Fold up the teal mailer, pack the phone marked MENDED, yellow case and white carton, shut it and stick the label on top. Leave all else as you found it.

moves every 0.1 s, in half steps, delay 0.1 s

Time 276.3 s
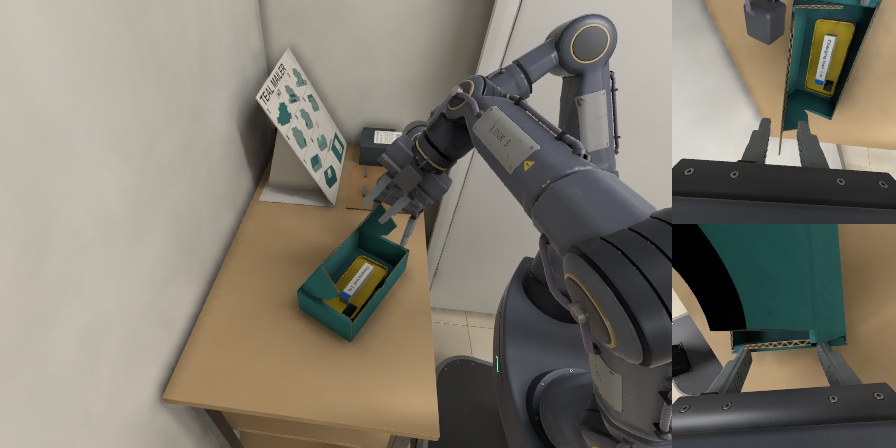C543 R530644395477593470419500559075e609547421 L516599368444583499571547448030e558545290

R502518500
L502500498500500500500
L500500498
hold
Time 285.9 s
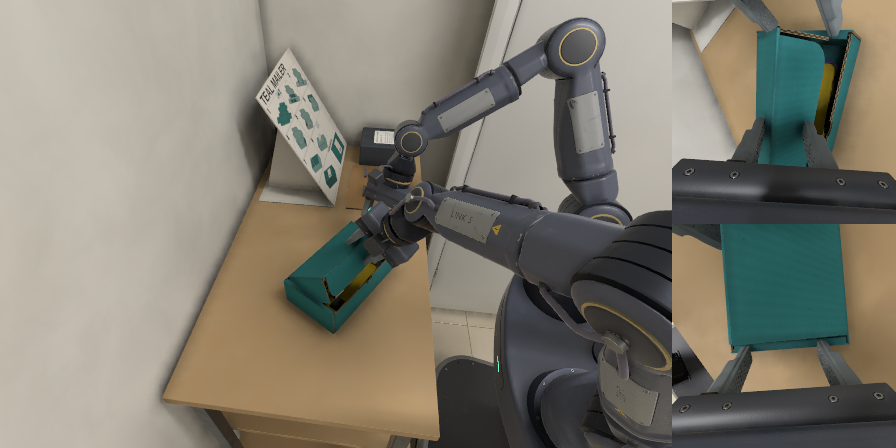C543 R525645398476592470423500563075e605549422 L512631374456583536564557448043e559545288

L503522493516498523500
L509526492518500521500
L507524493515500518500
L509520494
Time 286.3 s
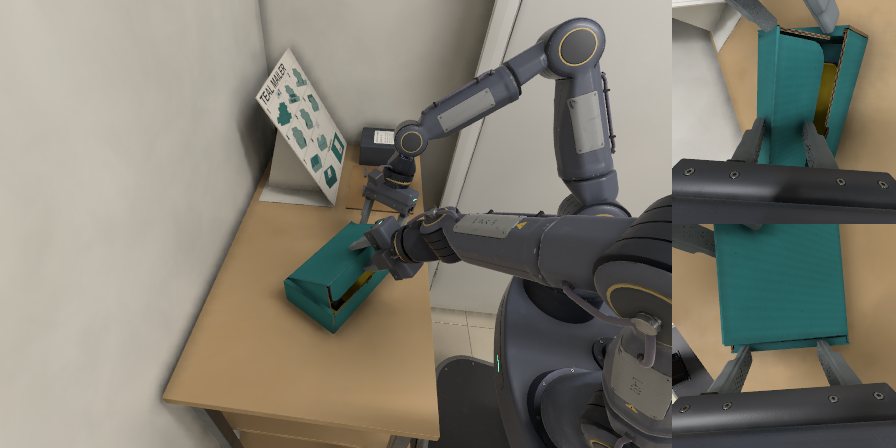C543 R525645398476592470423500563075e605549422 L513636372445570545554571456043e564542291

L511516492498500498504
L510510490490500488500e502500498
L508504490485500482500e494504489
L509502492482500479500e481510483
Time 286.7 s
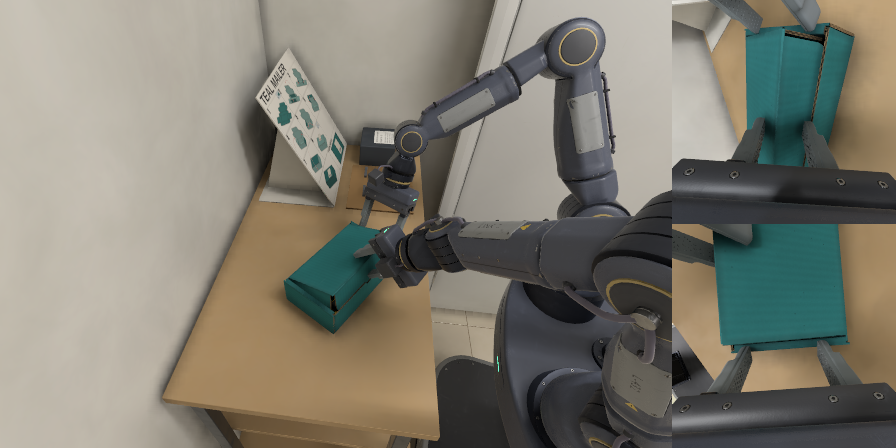C543 R525645398476592470423500563075e605549422 L515638371448574542558567453042e564542291

L512506490479500473509e469516485
L512508490474500468500e460522495
L512510490471500465503
L513510492468500461500
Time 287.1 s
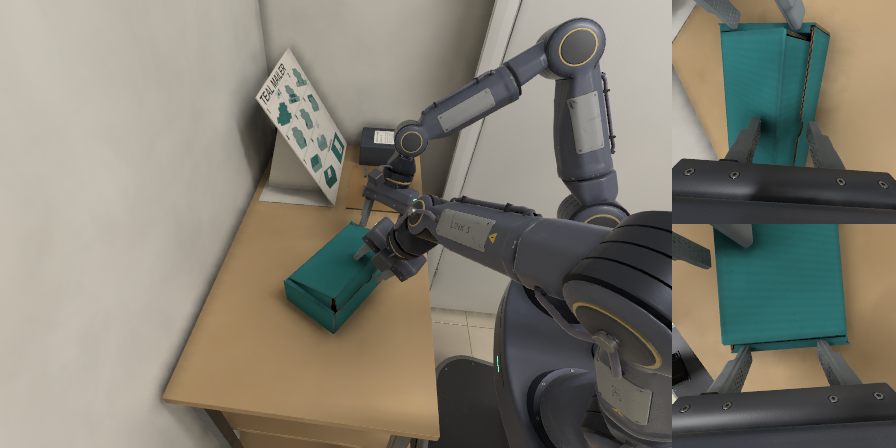C543 R525645398476592470423500563075e605549422 L517640369468591525571540442055e555547289

L511512492468500461500
L509514494468502461500
L506514497474502468500
L504516497482500479500
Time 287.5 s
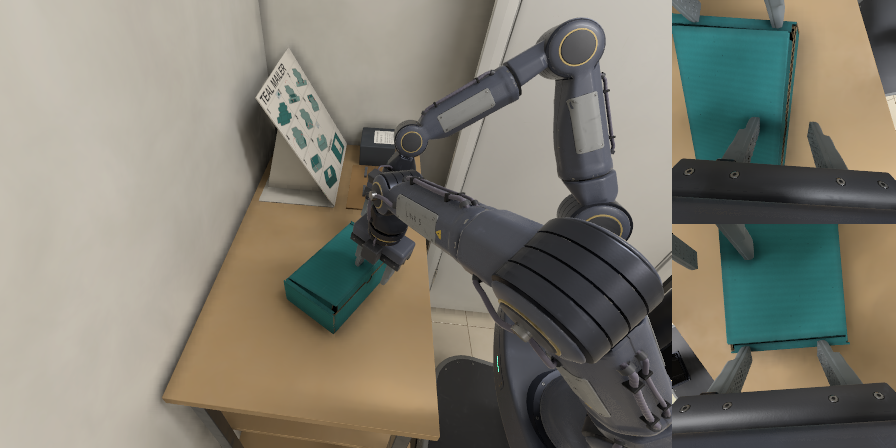C543 R525645398476592470423500563075e605549422 L519642368495600505577507436055e546554296

L502518498490498490500
L502518498
L500514498
L500508498
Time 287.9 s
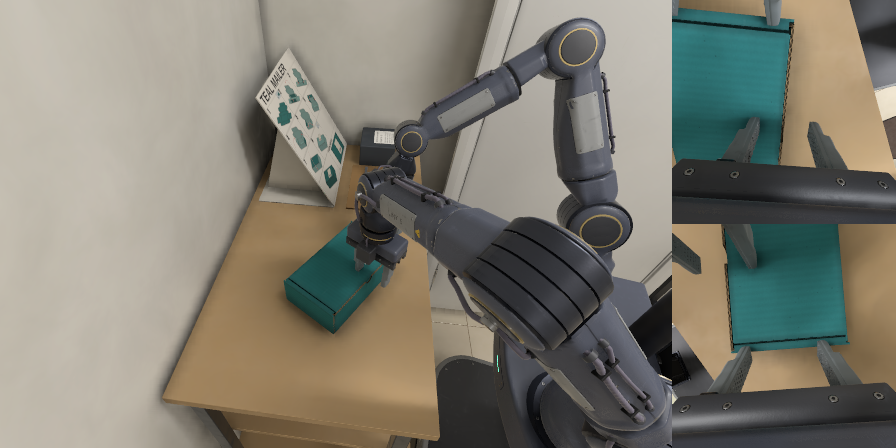C543 R525645398476592470423500563075e605549422 L519645368499600501578501437055e543557299

hold
hold
R515488503507506493492 L492478501498488498506
R530462511510514490484 L481454508498474498517
R540450517507530493500 L462456517500452500500
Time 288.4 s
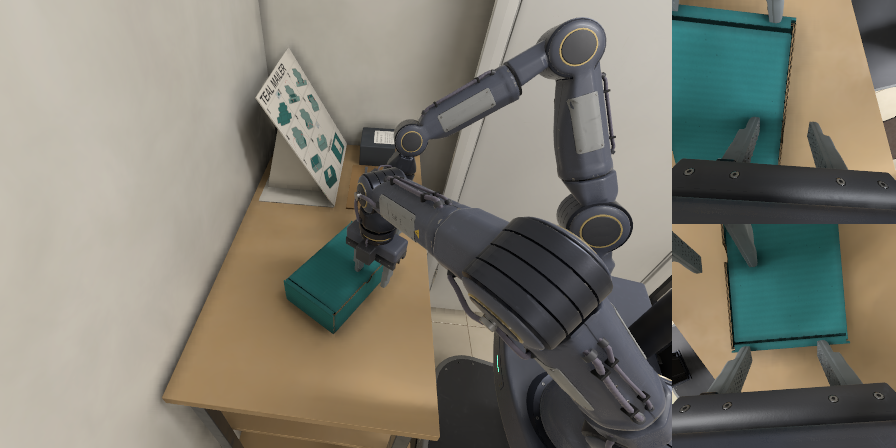C543 R526644399477593472424501565075e606548421 L518644368500600500580500440055e544556299

R549460526501546496477 L445476522500432502528
R552478531497558496500 L434494526500422500500
R555486533496564499488 L430498527500418500513
R557488534496566501500 L428498527500416502500
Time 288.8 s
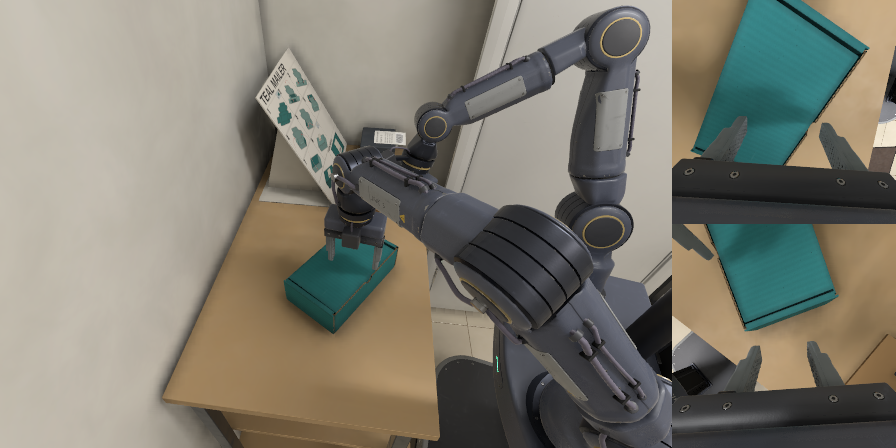C543 R535636404474595481448502585052e619542416 L507638373500600500598500481083e543559306

R557486536496568501492 L428498527500414502511
R557486536494568501500 L427498525500414500500
R557488536494566499493 L429500525500418500505
R557488536496566499500 L439514523500432502500
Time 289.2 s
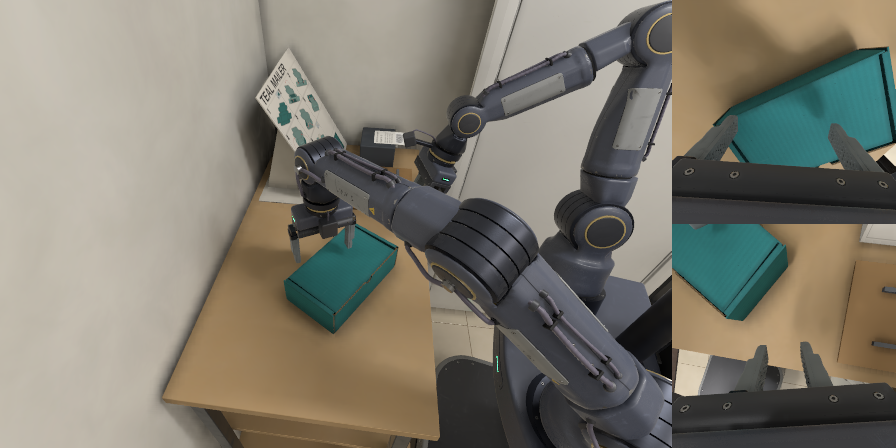C543 R547633412467594493495506600037e636540413 L491637379500600499590500544104e539567318

R555488535496562499500 L454530517500448502500
R536492520498540500500 L473546507500468502500
R513498506 L490556500502484502500
L504548491502494502500
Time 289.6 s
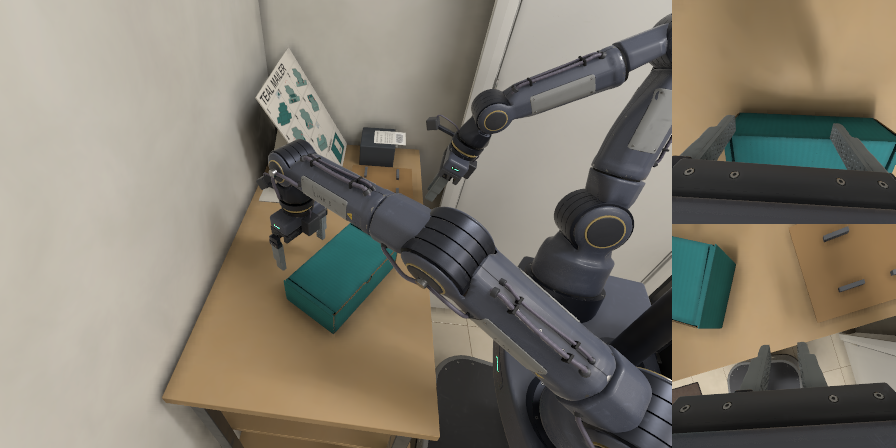C543 R558631419466594505537509593030e648540410 L481645383500600499565501576110e535580327

L516532485500496500500
R502498498500500500500 L522514478500492500500
L523504471500486500500
L528500466500480500500
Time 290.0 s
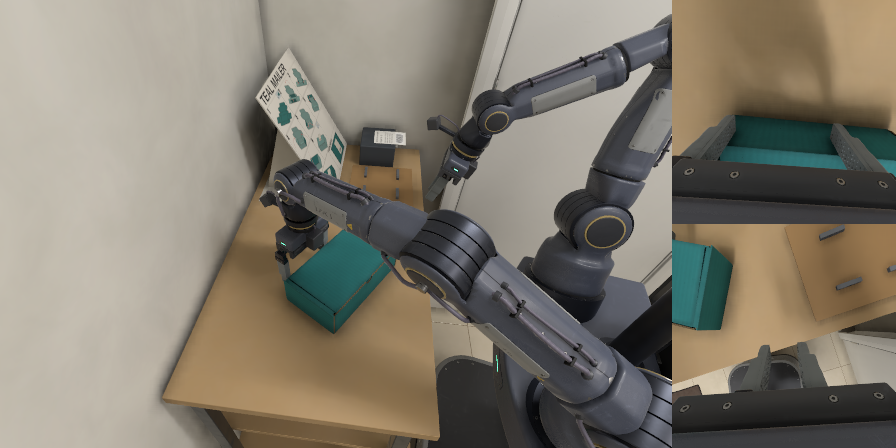C543 R558631419466594505537509593030e647540410 L484651379500600499560501580110e536574322

L532498464500474500500e510462464
L534498463500472500500
L536498463500472500500
L539498468500474500500
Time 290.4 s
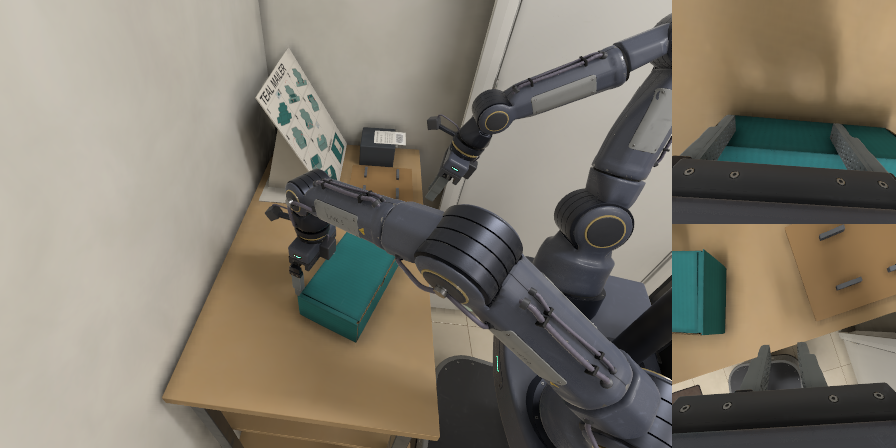C543 R558631419466594504537509593030e647540410 L490652372500600499544501590110e539566315

L539498470500474500500
L538500473500474500500
L533498478500478500500
L529498480500480498500
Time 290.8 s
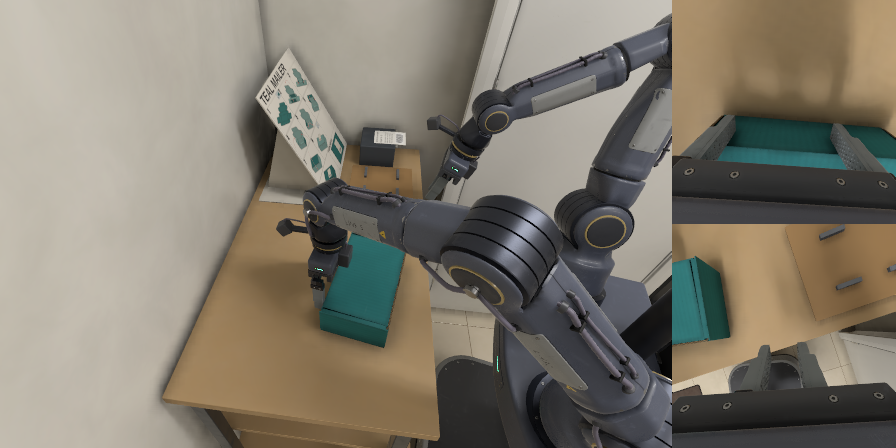C543 R558631419466594504537509593030e647540410 L498651366499600499526501597110e544559311

L524496485500484498500
L509488492
L495474497500496500500
L489448498
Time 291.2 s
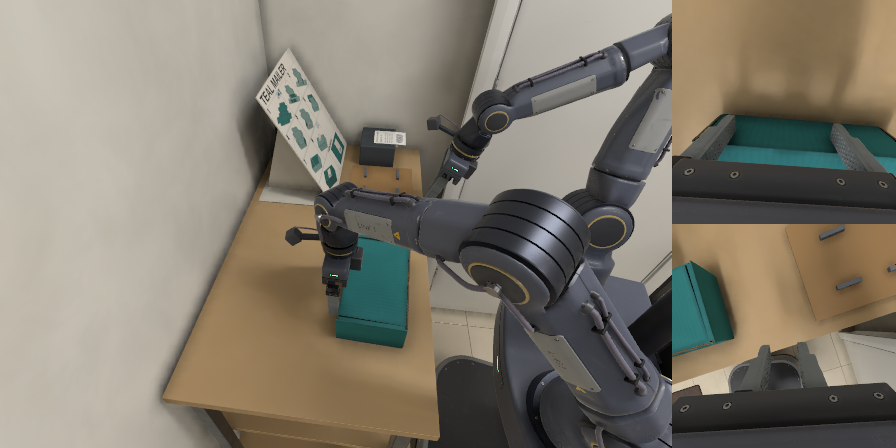C543 R558631419466594505537509593030e647540410 L501650364500600499517501599110e546557309

L496430489502504500496
L507434458504512499500
L513444424508520501491
L519454401510526500500
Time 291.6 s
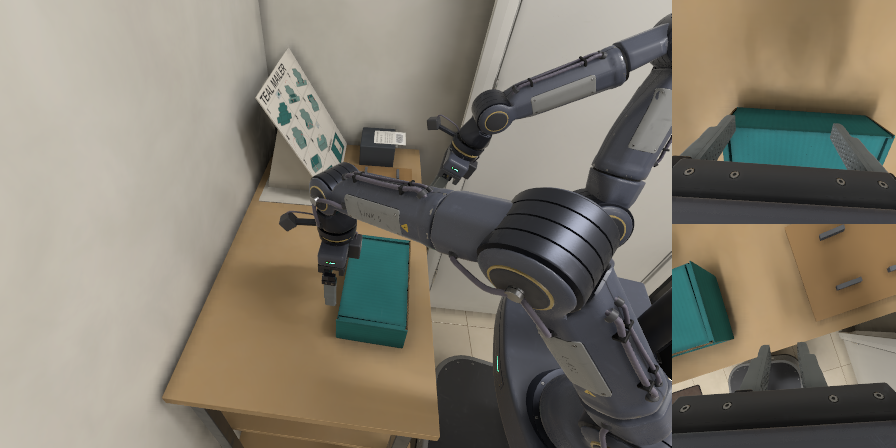C543 R558631419466594504537509593030e647540410 L501638360500600501520499598110e549553304

L523458390512528500491
L524462386512530500500
L526462385512530500495
L526462387510530500500
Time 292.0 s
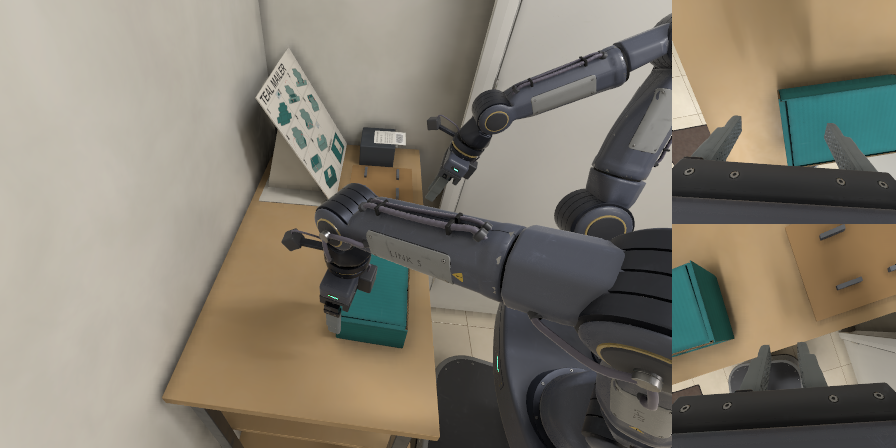C543 R558631419466594504537509593030e647540410 L505629338501600510540491591095e559545282

L523464394510528500500
L514478434506518501500
L506492479
hold
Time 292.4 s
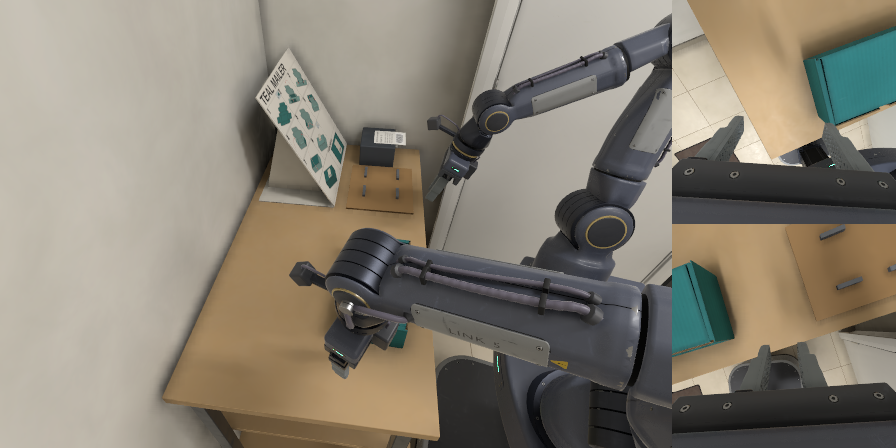C543 R558631419466594505537509593030e647540410 L510622317502598517556485581090e573541268

hold
hold
hold
R504498499
hold
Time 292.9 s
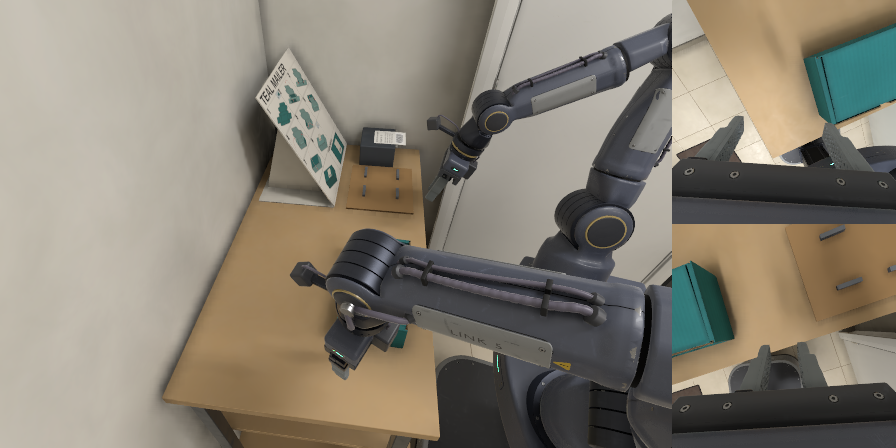C543 R558631419466594505537509593030e647540410 L510622317503599517556485581090e572541269

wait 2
L502498500
R498500502498502502500
R491504508497508505500
R482508515496514509500
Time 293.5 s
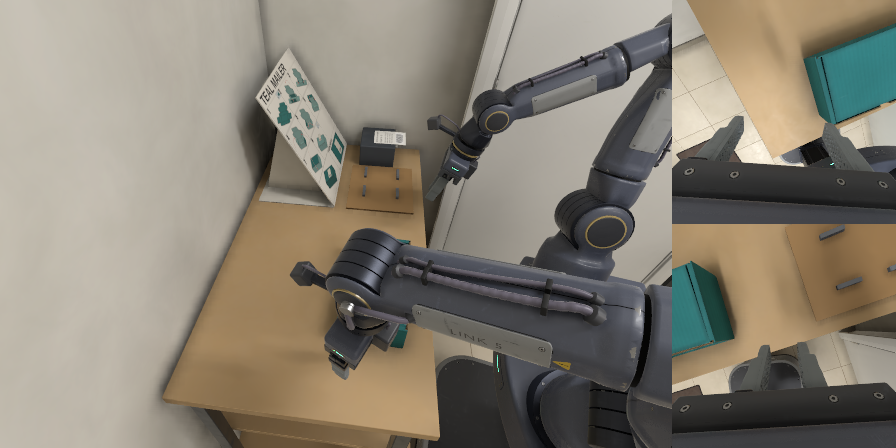C543 R558631419466594504537509592030e647540410 L510622317503599517556485581090e572541269

R476510523494518513500
R471512532493524518500
R468514538491528520500
R464516547490532522500
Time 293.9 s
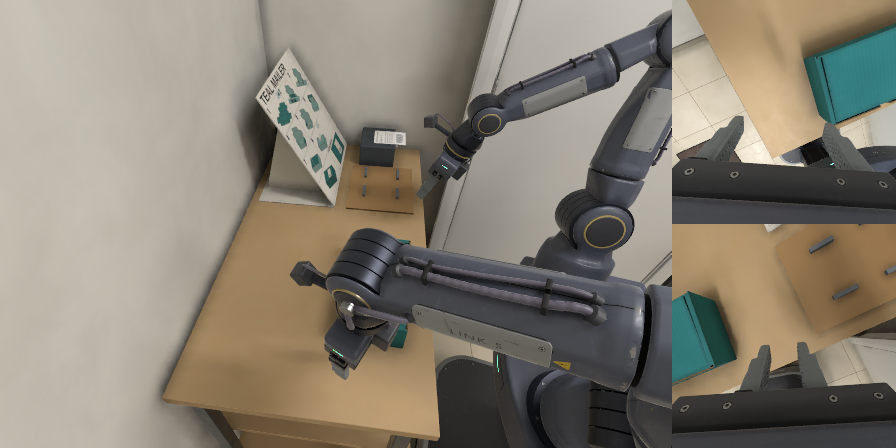C543 R551634425457590506550519585030e642540411 L510622317503599517556485581090e572541269

R464516557489538526500e471504518
R468516567489542528500e472508525
R472518580486546533500e473512531 L502498500
R477516586486546535500e474514535
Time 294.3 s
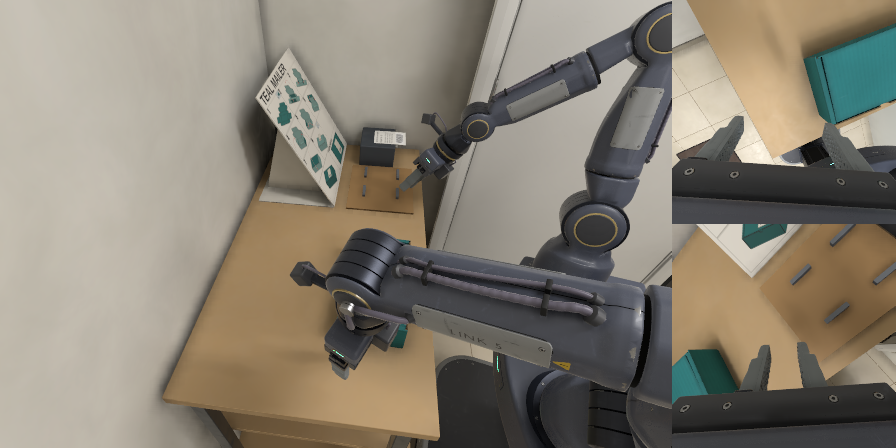C543 R544638439443581513567537565030e635541416 L510622317502599517556485581090e572542269

R488512590488546537500
R499510596487548539500
R512508597488548537500
R523506602490548536500
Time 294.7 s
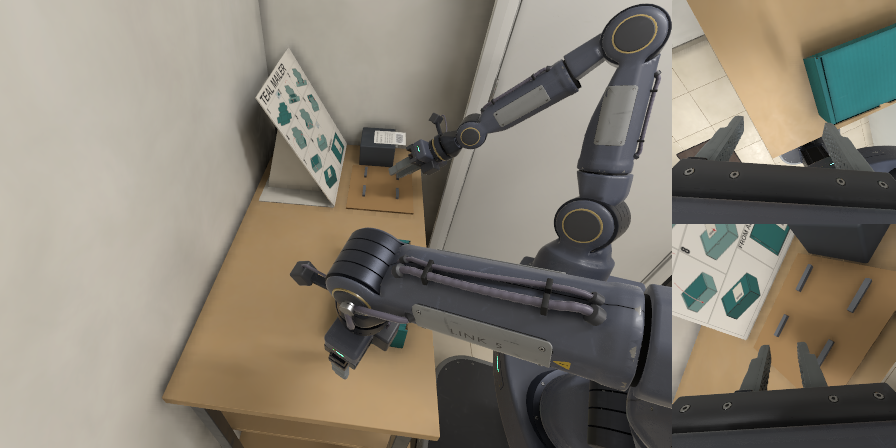C543 R541641456431568526571558539030e633544423 L509622317502599517556485581090e572542269

R532502598492546536500
R542500594494544536500e509526539
R548498583496540533500e515524536
R550496572497536529500e514522530
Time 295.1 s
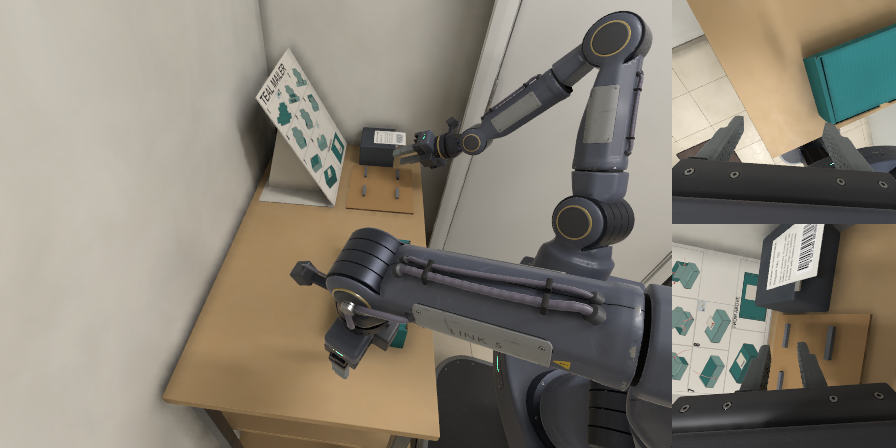C543 R547642477427551546562578511030e633549431 L510622317503599517556485581090e572542269

R548496562498530525500e513520526
R541496547502524520500e514516520
R535496536501520516500e511514514
R524496522500512510500e508508509
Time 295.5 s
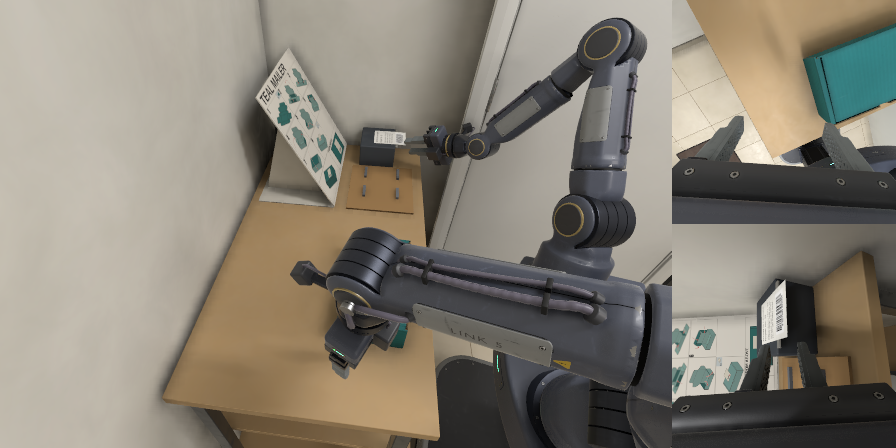C543 R557641491432538562547588497030e636553437 L510622317503599517556485581090e572542269

R512496510501506504500
hold
hold
hold
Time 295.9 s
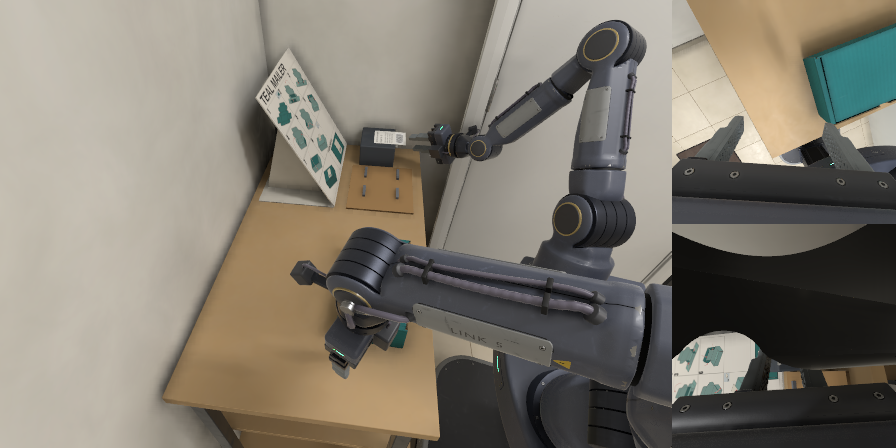C543 R560641494434535566542591494030e637554438 L510622317502599517556485581090e572542269

R490502510
R478504524
R473504529
R474504525500500502492
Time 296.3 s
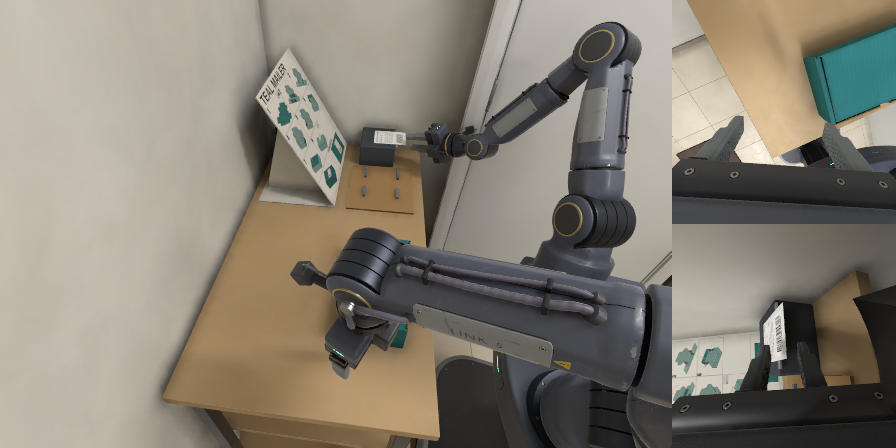C543 R558642497434535566542590495030e636556440 L510622317502599517556485581090e572542269

R483500517
R492496510500500500481
R496492503
R500492500500500500481
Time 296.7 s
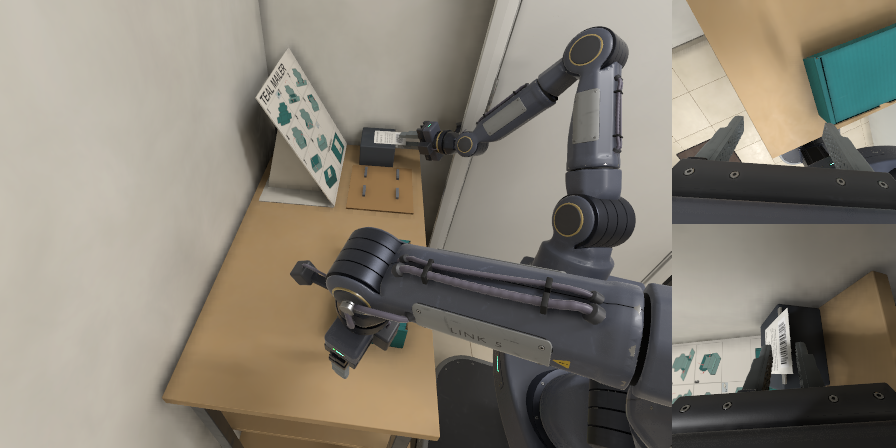C543 R553642501434535566542591494019e634558443 L510622318502599517556485581090e572542269

R502492500
R502496500500500500500
hold
hold
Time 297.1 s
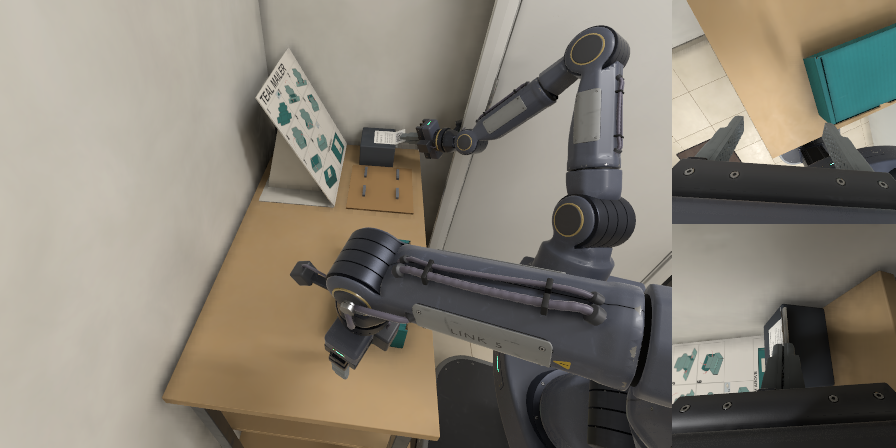C543 R553641502433534566542591495000e634558442 L510622317503599517556485581090e572542269

R504476491499500492500
R505452481499500484500
R500440465498500476500
R494440458497502472500
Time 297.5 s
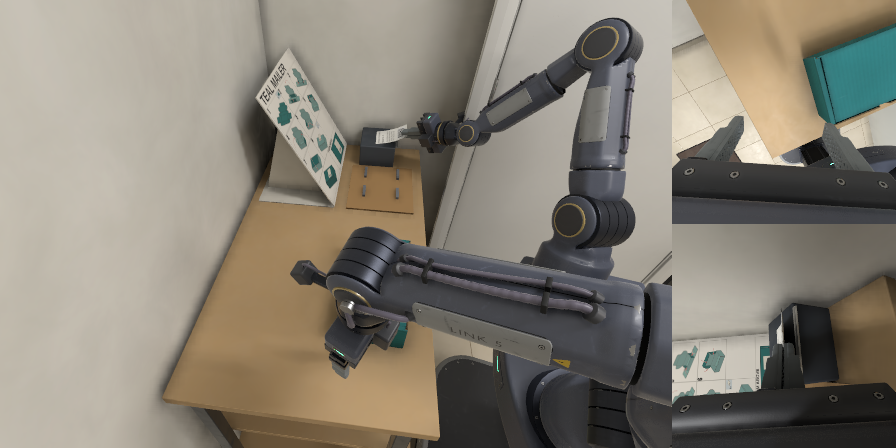C543 R553635499437540566549587494000e634553436 L510622318502599517556485581090e572542269

R489450453498500476500
R489466453496500480500
R489474453497502482500
R486474446497502482500
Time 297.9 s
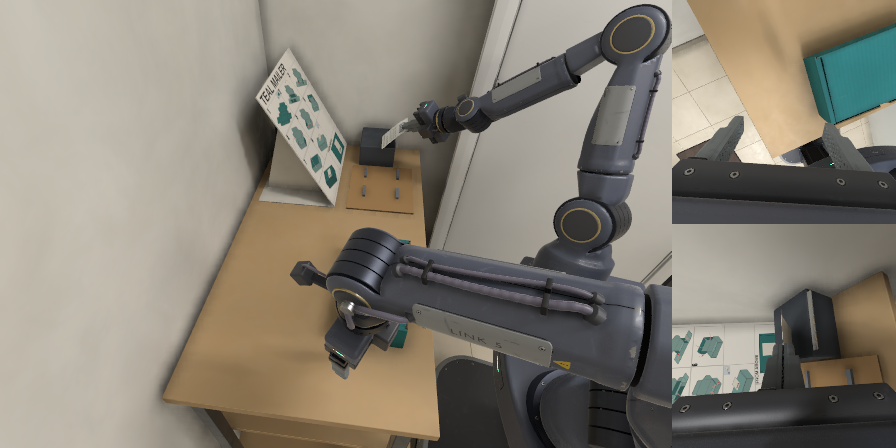C543 R551625489445552565563577492000e634543422 L510622317502599517556485581090e572542269

R478480425497500482500
R472486403497502484500
R470490392497502484500
R472490389497502482500
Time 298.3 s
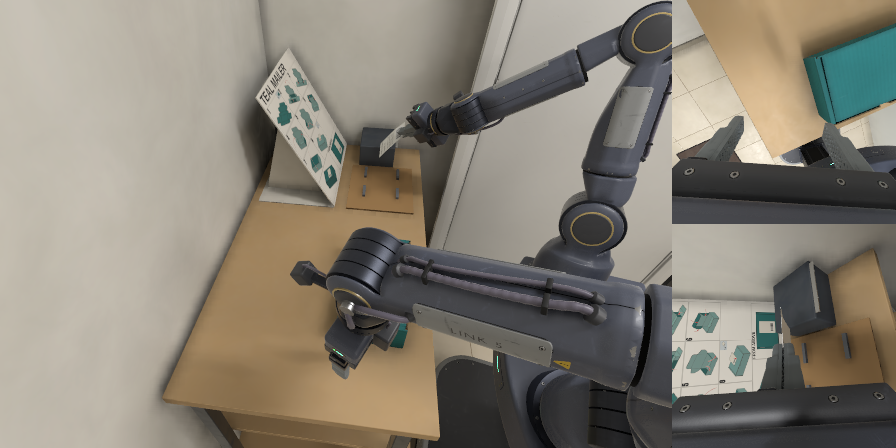C543 R545621469453560565573568490000e635541416 L510622317503599517556485581090e572542269

R470490390497502482500
R470490390497502484500
R470490390497504484500
R470490390497504484500
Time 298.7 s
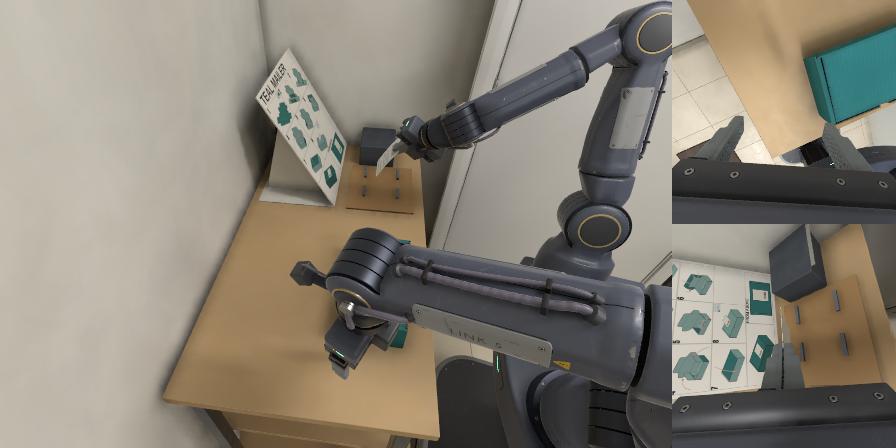C543 R539619448461566564580559488000e631541416 L509622317503599517556485581090e572542269

R470492390497502486500
R470494394498502490500e434504484
R472496391499500492500
R474500389499500494500
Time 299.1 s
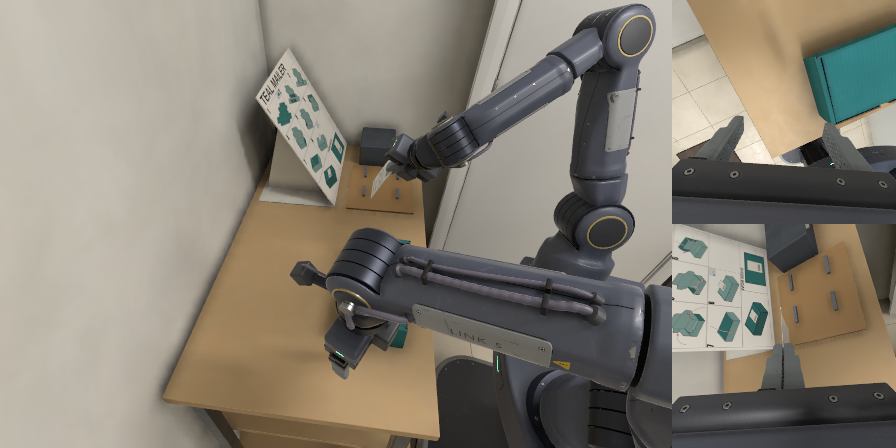C543 R532618424469570564585551485000e617542414 L509622317502599517556485581090e572542269

R474502389
R474504391
R476506389500500498500
R476506393
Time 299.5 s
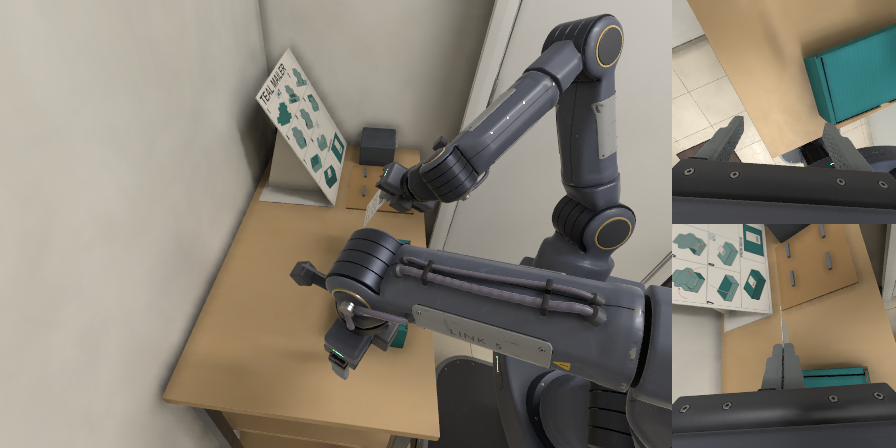C543 R525619397471571564586548485000e598545405 L509622317502599517556485581090e572542268

R476506391
R474504391
R474504391500500498500
R478506402
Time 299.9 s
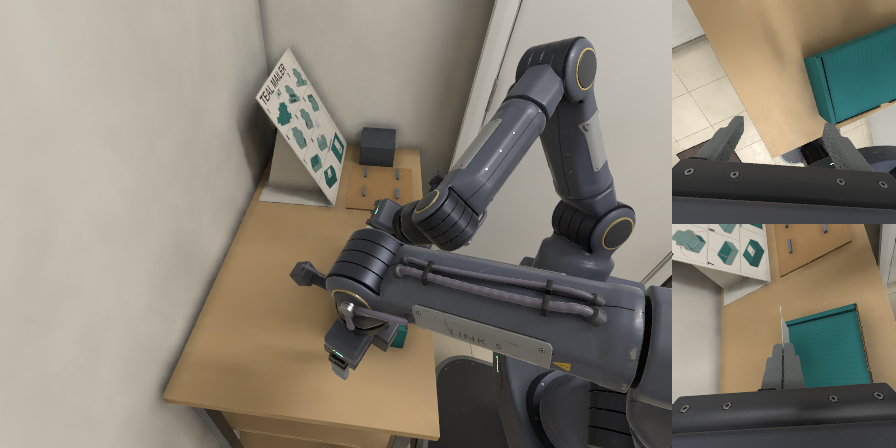C543 R520620373472572564587547485000e585550391 L509622317502599517556485581090e573542268

R489504439
hold
hold
hold
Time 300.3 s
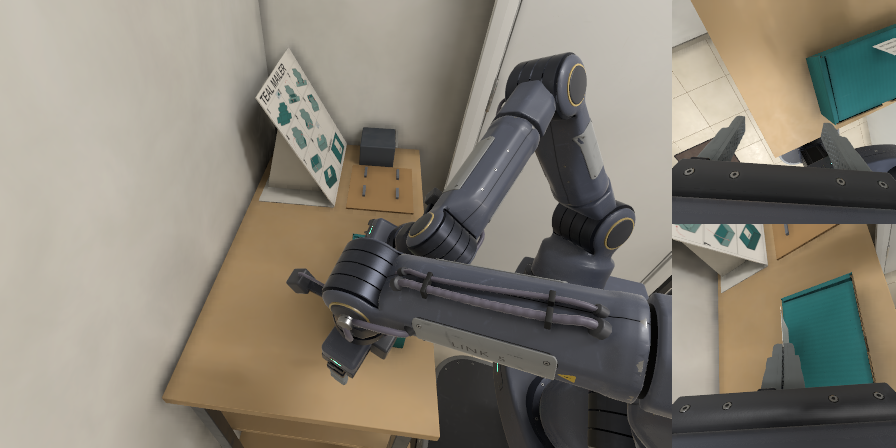C543 R518621367472573562587547483000e582551387 L509622315503598519556483581087e573542268

R501496486 L504500489
L503500463
L502500445
L501498439
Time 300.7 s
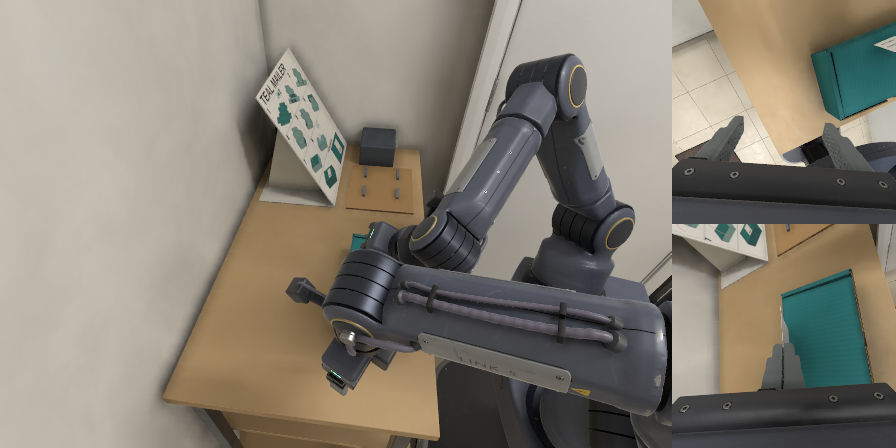C543 R518621365471573562587547485000e582552386 L509622310503598518557483581090e574541267

L501498437
L500498443
L499500464
hold
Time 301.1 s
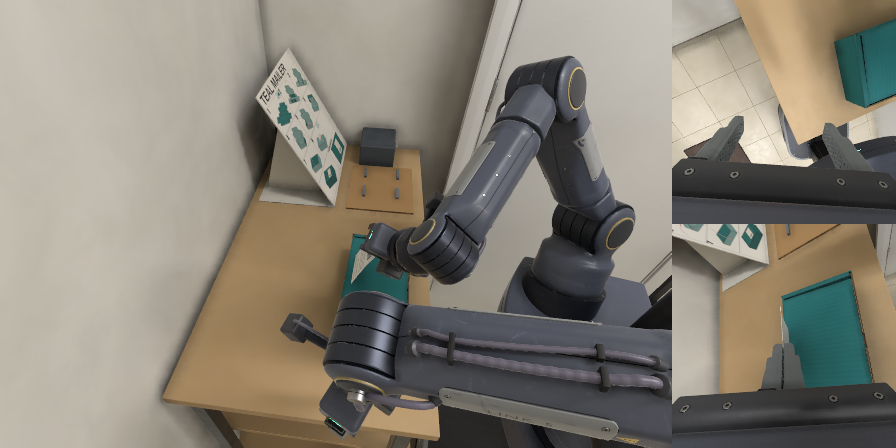C543 R518621365472572563587547485000e581552385 L508622297502598517556484581090e578541264

hold
L502498502
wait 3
L503498504
hold
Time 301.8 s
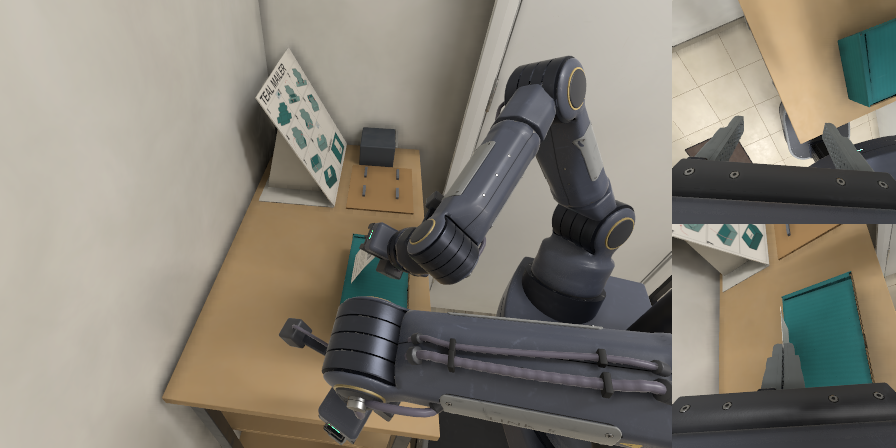C543 R518621365472572564587547485000e581552385 L508622297503599517556485581090e578541264

hold
hold
R508514501
R516530499500500502500
R524536498501500506500
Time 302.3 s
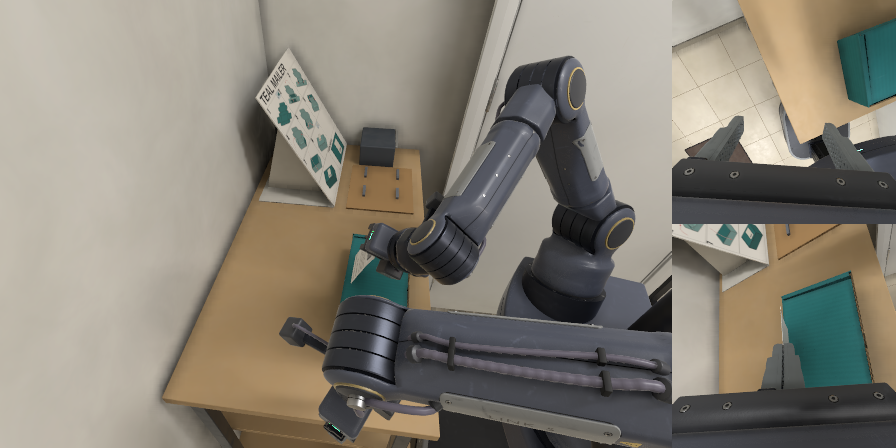C543 R518622365472572564587547485000e581552385 L508622297503599517556485581090e578541264

R528534495500500510500
R526534497500500512500
R526534497502500510500
R524532498501500508500
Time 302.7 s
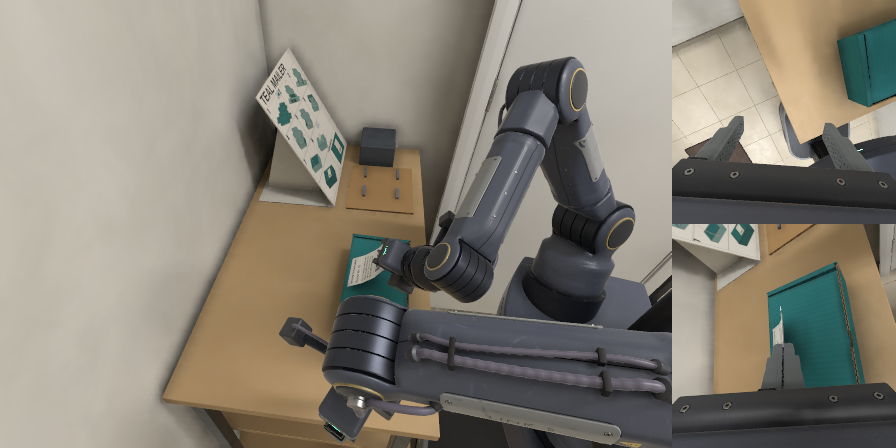C543 R524631364467569564583554485000e581552383 L508622297503599517556485581090e578541264

R522534496501500508500
R516532499
R512526500500500502500
R508516501
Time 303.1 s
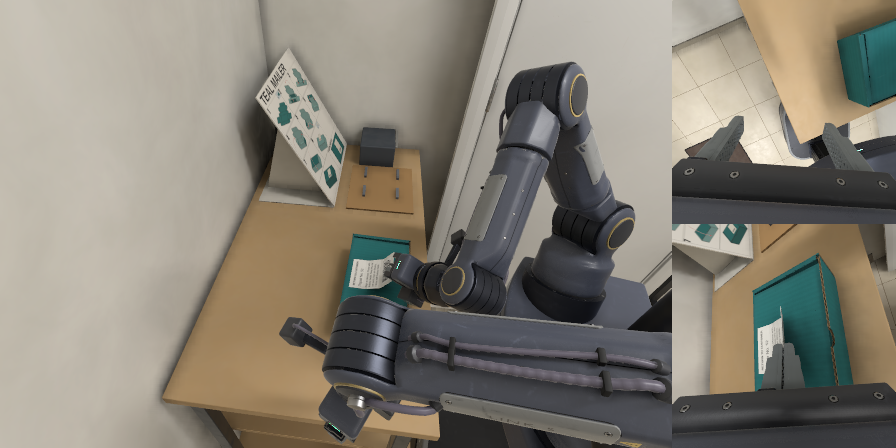C543 R527637363464567565581557486000e580553381 L508622297503599517556485581090e578541264

hold
hold
hold
hold
hold
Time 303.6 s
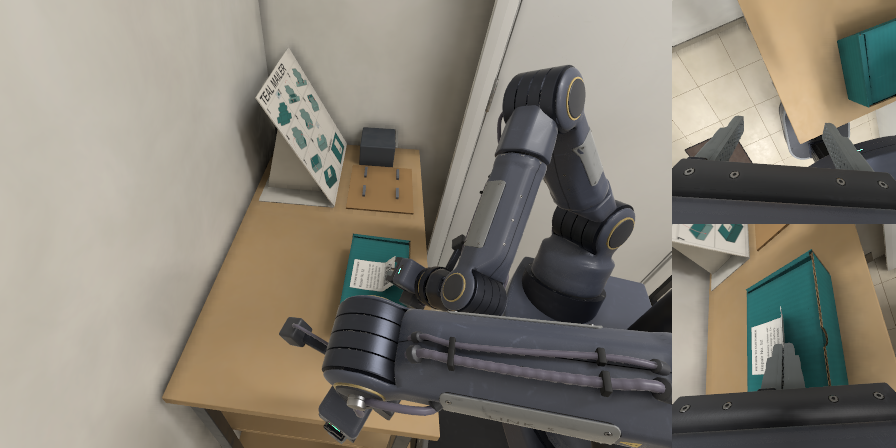C543 R528639363464567565581557486000e579553381 L508622297503599517556485581090e578541264

R503498504
hold
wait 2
R502500502500500500510
R502498502500500500508
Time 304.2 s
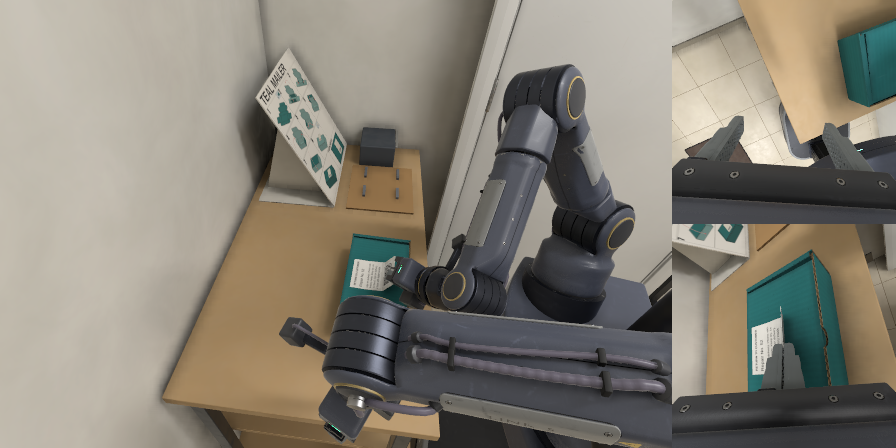C543 R528639364464567565581557486000e579553381 L508622297503599517556485581090e578541264

hold
hold
hold
hold
